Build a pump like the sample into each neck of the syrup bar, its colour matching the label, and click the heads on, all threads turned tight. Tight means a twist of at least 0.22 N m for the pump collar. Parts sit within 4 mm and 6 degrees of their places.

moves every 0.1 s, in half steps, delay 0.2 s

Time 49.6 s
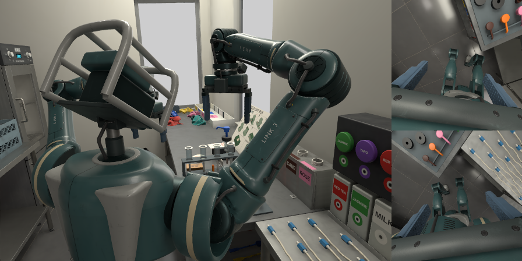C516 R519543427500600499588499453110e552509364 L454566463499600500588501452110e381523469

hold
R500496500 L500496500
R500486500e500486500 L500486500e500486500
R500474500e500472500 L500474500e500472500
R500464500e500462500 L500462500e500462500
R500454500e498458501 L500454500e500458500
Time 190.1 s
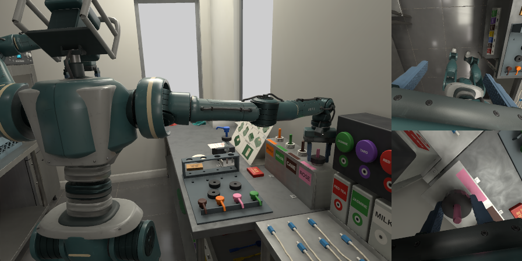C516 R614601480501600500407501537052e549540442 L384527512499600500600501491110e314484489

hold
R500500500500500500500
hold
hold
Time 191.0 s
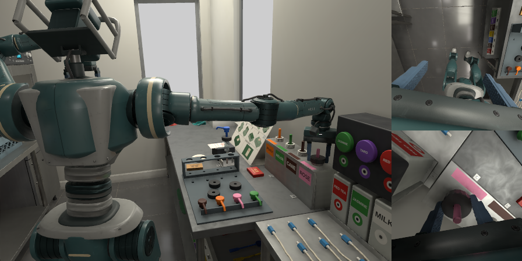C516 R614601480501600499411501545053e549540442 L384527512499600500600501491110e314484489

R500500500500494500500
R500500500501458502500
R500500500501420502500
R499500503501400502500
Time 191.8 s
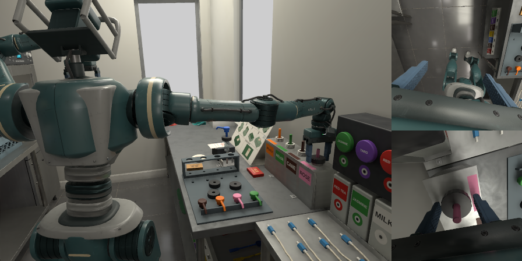C516 R614601480500600500403500476064e549541443 L384527512499600500600501491110e314484489

R498500501500396500500
R500500500501394502500
R500500500501396502500
R501502502502396499500
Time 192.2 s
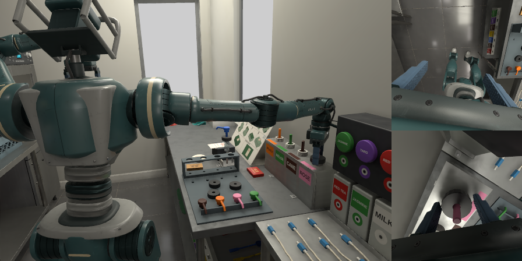C516 R614601480500600500449500414064e549540442 L384527512499600500600501491110e314484489

R500500500502394499500
R499498498500396500500
R500500500500398500500
R500500500500396500500
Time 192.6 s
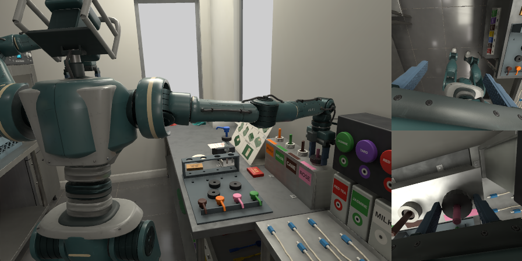C516 R614601480500600500526500403064e549541443 L384527512499600500600501491110e314484489

R500500500500396500500
R499500498500394500500
R500500500502400499500
R502500499502436499500
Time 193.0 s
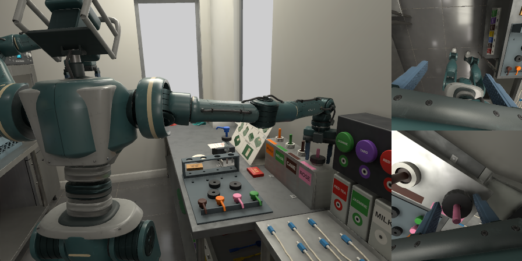C516 R614601480500600500587500450064e549541443 L384527512499600500600501491110e314484489

hold
hold
R498500501500500500500
hold
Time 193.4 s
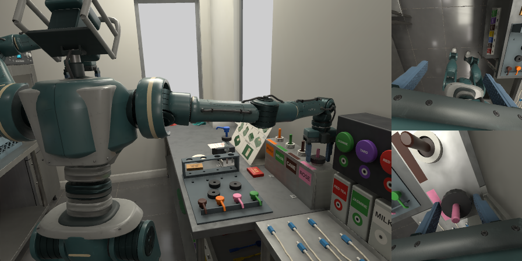C516 R614601480500600500600500497064e549541443 L384527512499600500600501491110e314484489

R500500500
R500500500500500500485
hold
hold
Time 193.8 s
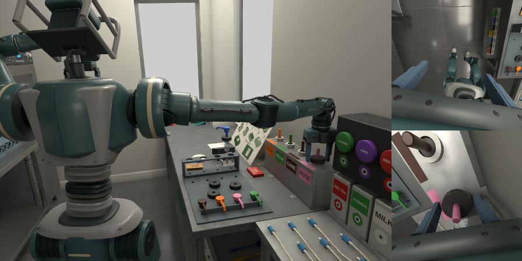C516 R614601480500600500600500497064e549541442 L384527512499600500600501491110e314484489

hold
R500500500498506501500
R500500500498540501500
R500500500500580500500
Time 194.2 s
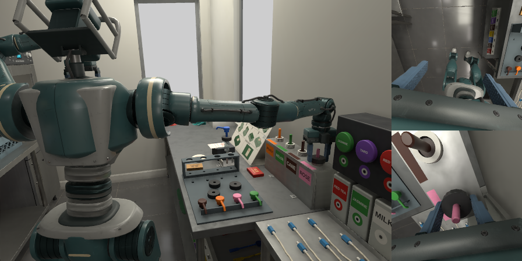C516 R614601480500600500600500497052e549541442 L384527512499600500600501491110e314484489

R500500500500600500500
R500500500500604500500
R500500500500604500500
R500500500498604501500
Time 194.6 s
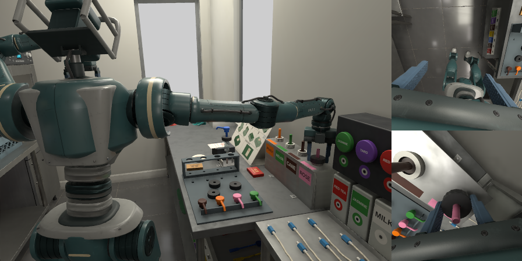C516 R614601480500600500586500449052e549541443 L384527512499600500600501491110e314484489

R500500500498606501500
R500500500500604500500
R500500500497604499500
R500500500498606501500
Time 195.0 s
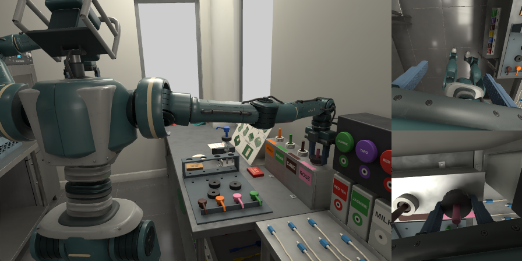C516 R614601480500600500524500403052e548542443 L384527512499600500600501491110e314484489

R500500500498606501500
R500500500498604501500
R500500500498604501500
R500500500498604501500
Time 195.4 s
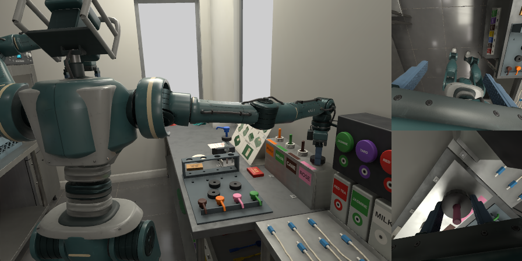C516 R614601480500600500448500415052e548542443 L384527512499600500600501491110e314484489

R500500500498604501500e499496498
R500500500498604501500
R500500500498604501500
R500500500498600501500
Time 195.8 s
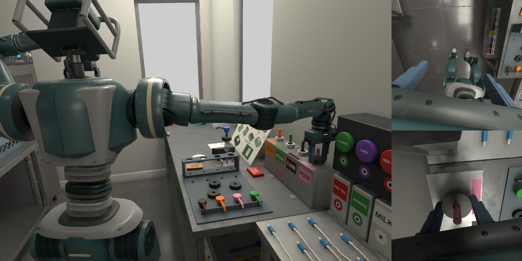C516 R614601480500600500403500477052e548542443 L384527512499600500600501491110e314484489

R500500500500566500500
hold
R500500500500504500500
hold
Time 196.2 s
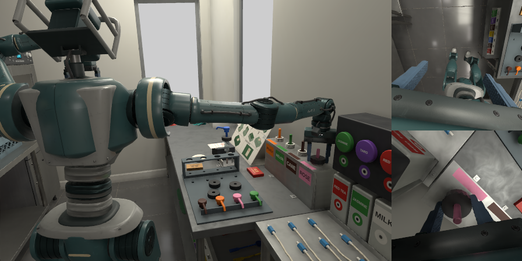C516 R614601480500600500410500543052e548542443 L384527512499600500600501491110e314484489

hold
R500500500500500500512
hold
hold
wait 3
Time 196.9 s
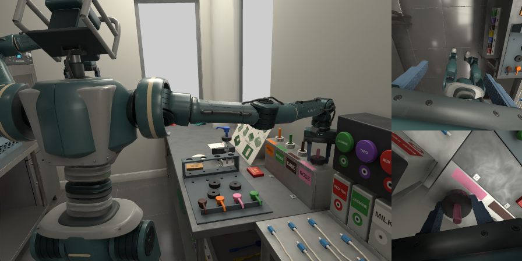C516 R614601480500600500410500544052e548542443 L384527512499600500600501491110e314484489

R500500500500494500500
R500500500500460500500
R500500500500420500500
R500500500500400500500
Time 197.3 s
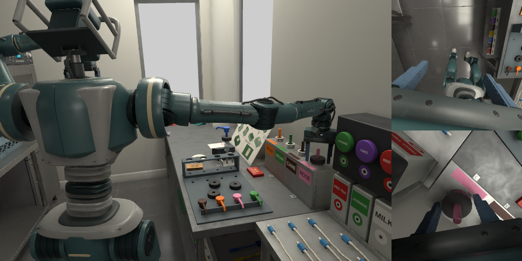C516 R614601480500600500410500543064e548542443 L384527512499600500600501491110e314484489

R500500500501398502500
R500500500501396502500
R500502500502396499500
R500500500502396499500
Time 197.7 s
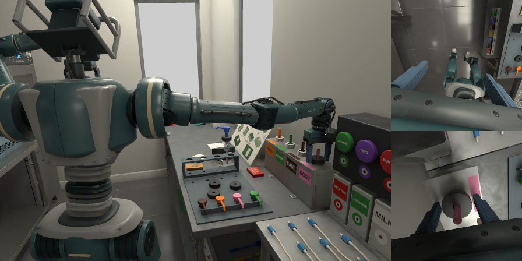C516 R614601480500600500403500476064e548542444 L384527512499600500600501491110e314484489

R500498500500396500500
R501500502500394500500e498494501
R500502500500396500500
R499500498500396500500
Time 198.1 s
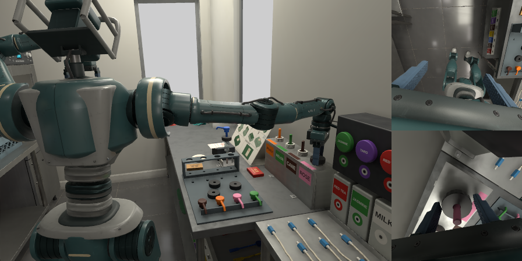C516 R614601480500600500448500414064e548542443 L384527512499600500600501491110e314484489

R500500500501396502500
R500500500503396501500
R498500501502394499500
R500498500500396500500
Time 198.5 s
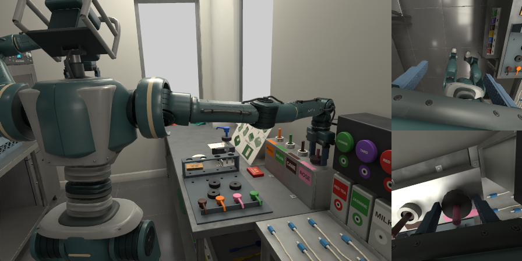C516 R614601480500600500524500403064e548542444 L384527512499600500600501491110e314484489

R500498500500396500500
R500502500500396500500
R500502500500400500500
R500500500500436500500
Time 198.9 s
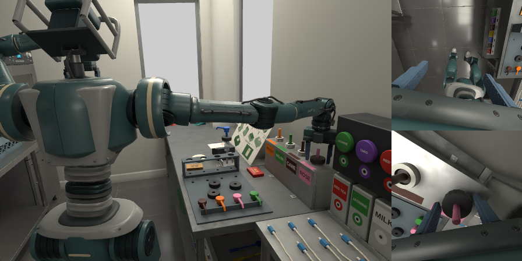C516 R614601480500600500586500449064e548542443 L384527512499600500600501491110e314484489

R500500500500476500500
hold
hold
R500500500500500500485
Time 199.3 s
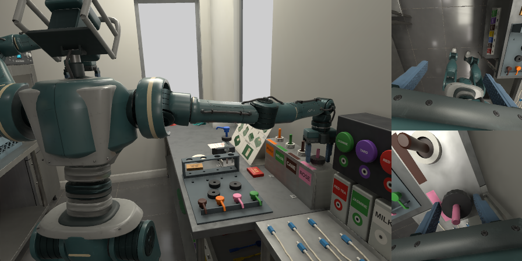C516 R614601480500600500600500496064e548542443 L384527512499600500600501491110e314484489

hold
hold
hold
R500500500500506500500
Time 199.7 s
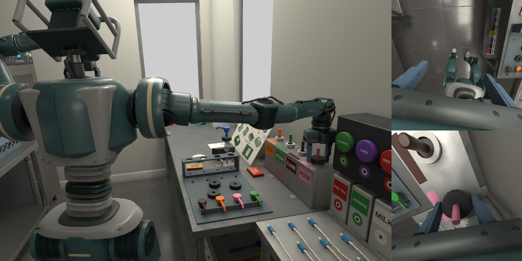C516 R614601480500600500600500496053e548542444 L384527512499600500600501491110e314484489

R500500500500540500496
R500500500500580500500
R500500500500600500500
R500500500500604500500
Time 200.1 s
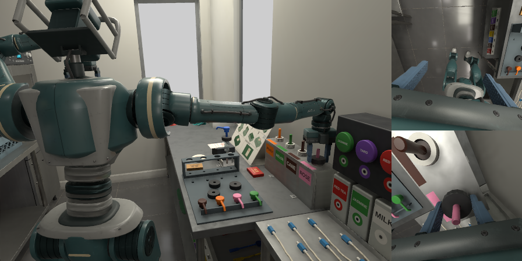C516 R614601480500600500599500483052e548542443 L384527512499600500600501491110e314484489

R500500500498606501500
R500500500498604501500e498494501
R500500500498604501500
R500500500497604499500
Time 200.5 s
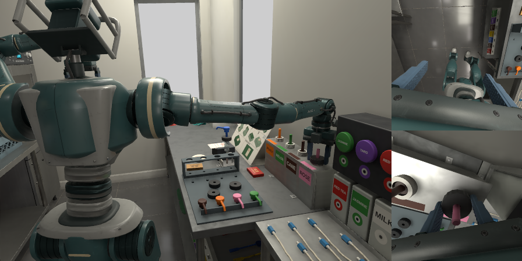C516 R614601480500600500558500419052e548543444 L384527512499600500600501491110e314484489

R500500500497604499500
R500500500497604499500
R500500500497604499500
R500500500498606501500
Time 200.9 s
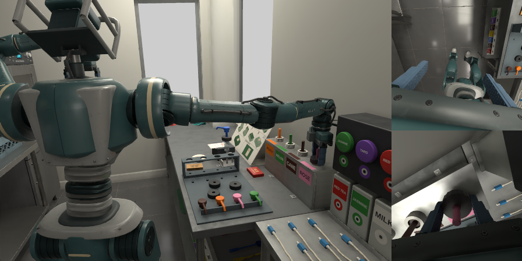C516 R614601480500600501483501401052e548542443 L384527512499600500600501491110e314484489

R500500500498606501500
R500500500498604501500
R500500500498604501500
R500500500498606501500
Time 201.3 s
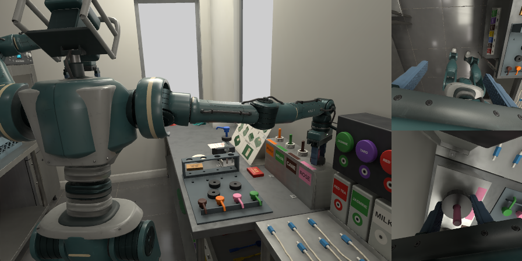C516 R614601480501600501418501443052e548542443 L384527512499600500600501491110e314484489

R500500500499606503500
R501500502499600503500
R501500502501564502500
R501500502501524502500
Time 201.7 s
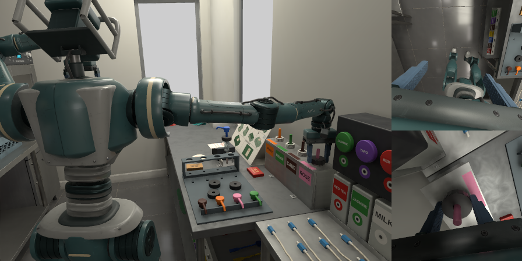C516 R614602480501600500402501518052e548542443 L384527512499600500600501491110e314484489

hold
hold
R500502500500500500500
hold
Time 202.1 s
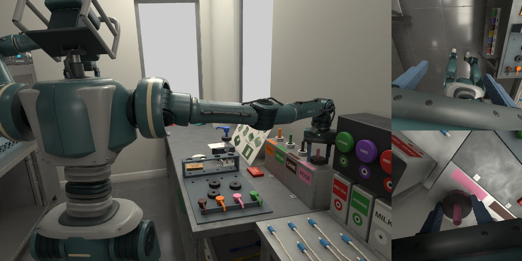C516 R614602480500600499411501546052e548543444 L384527512499600500600501491110e314484489

hold
hold
R501502502500500500512
hold
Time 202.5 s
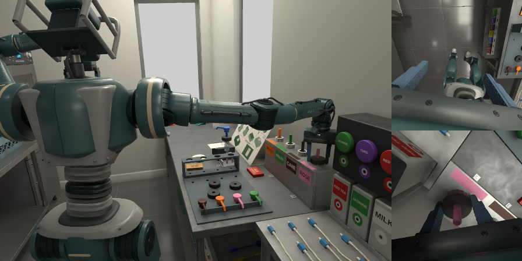C516 R614602480500600499411501546052e548543443 L384527512499600500600501491110e314484489

hold
hold
R499498498500498500500
R500498500503466501500
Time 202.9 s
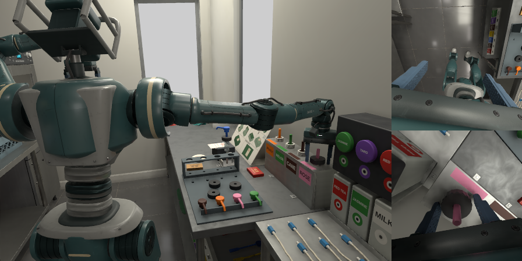C516 R614602480500600499411501546064e548543444 L384527512499600500600501491110e314484489

R500498500503424501500
R500500500502402499500
R500500500500396500500
R500500500500396500500
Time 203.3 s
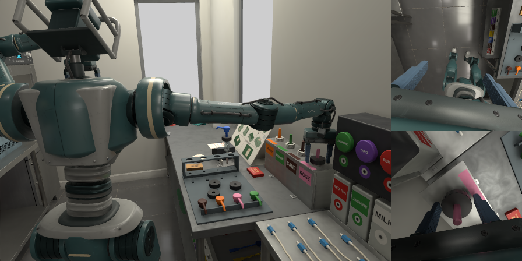C516 R614602480500600500401500511064e548543443 L384527512499600500600501491110e314484489

R498500501500396500500
R500500500500396500500
R500500500503396501500
R500500500503396501500
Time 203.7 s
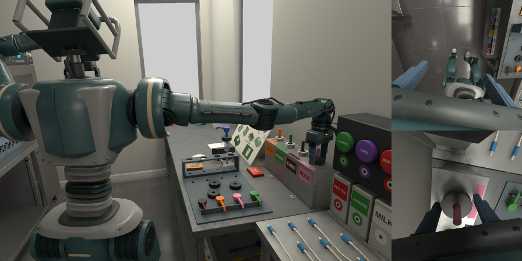C516 R614601480500600500423500437064e548543443 L384527512499600500600501491110e314484489

R502500499500396500500
R500500500500396500500
R500500500502396499500
R500500500502396499500
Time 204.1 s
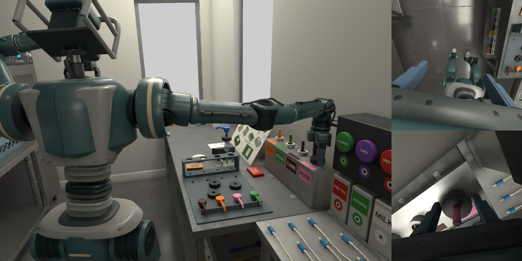C516 R614602480500600500491500400064e548543444 L384527512499600500600501491110e314484489

R500500500500396500500
R500500500500396500500
R500500500500396500500
R500500500502396499500
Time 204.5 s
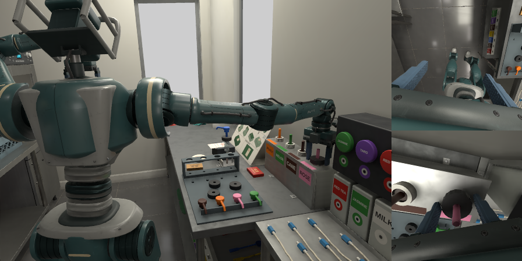C516 R614602480500600500565500424064e548543444 L384527512499600500600501491110e314484489

R500500500502398499500
R500500500500428500500
R500500500500470500500
hold
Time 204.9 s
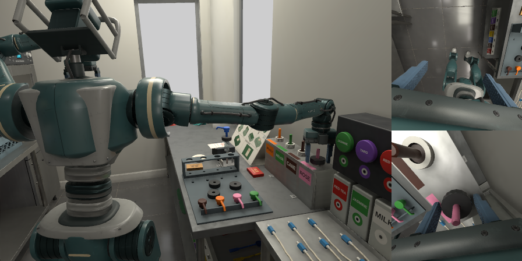C516 R614602480500600500599500488064e548543443 L384527512499600500600501491110e314484489

R500498500500500500500
R500500500
hold
R500500500500500500484
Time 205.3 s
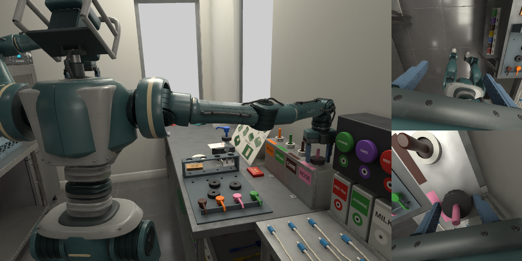C516 R614601480500600500600500495064e548543443 L384527512499600500600501491110e314484489

hold
hold
hold
R500500500500502500500
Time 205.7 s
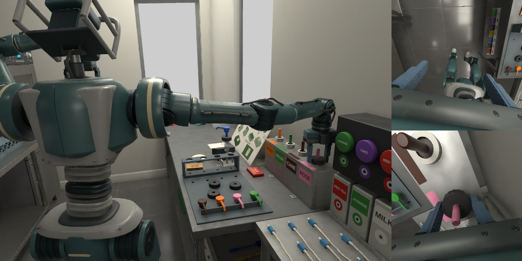C516 R614601480500600500600500495052e548543443 L384527512499600500600501491110e314484489

R500500500500532500500e501492497
R500500500500576500500
R500500500498600501500
R500500500498606501500
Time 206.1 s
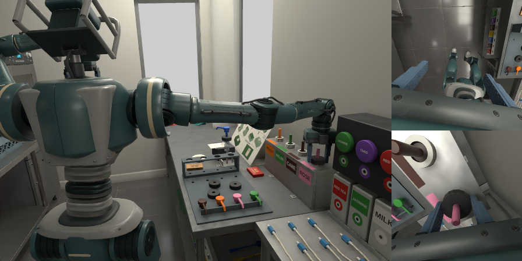C516 R614602480500600500597500477052e548542443 L384527512499600500600501491110e314484489

R500500500498610501500
R500502500500608500500
R500502500499608498500
R500502500498608501500
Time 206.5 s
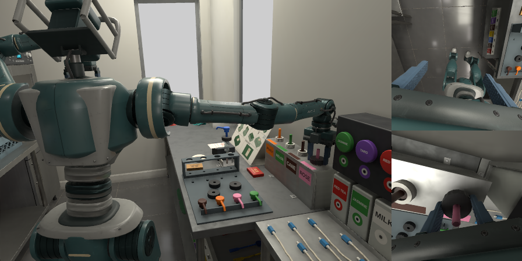C516 R614602480500600500550500414051e548543444 L384527512499600500600501491110e314484489

R500502500498610501500
R500502500498608501500
R500502500498608501500
R500502500497608499500
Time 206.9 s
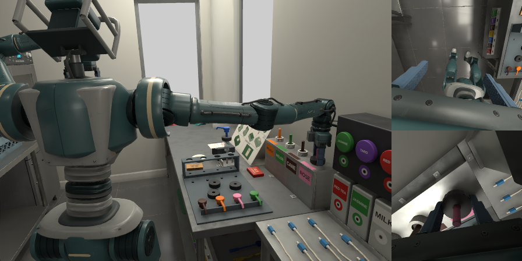C516 R614602480500600501471501404051e548543444 L384527512499600500600501491110e314484489

R498502501497608499500
R498502501498606501500
R498500501499592503500
R500500500499570503500e499496509
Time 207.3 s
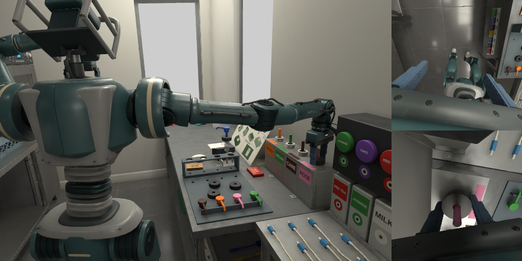C516 R614602480501600500411501455051e548543443 L384527512499600500600501491110e314484489

R501500502499550503500
R501500502500536500500
R500500500500522500500
hold
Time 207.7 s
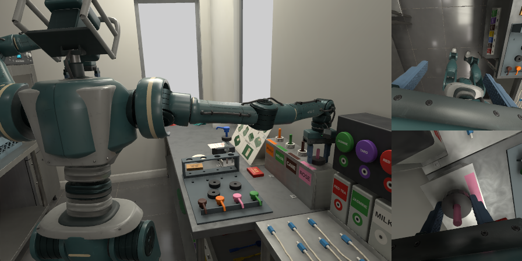C516 R614602480500600500400500502051e548543444 L384527512499600500600501491110e314484489

hold
R499500498500502500513
hold
hold
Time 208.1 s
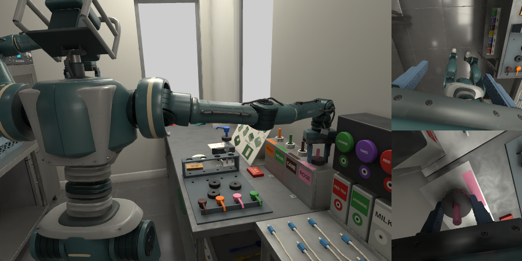C516 R614602480500600500400500508051e548543444 L384527512499600500600501491110e314484489

hold
R500494500
R498472501
R494446500500496500500
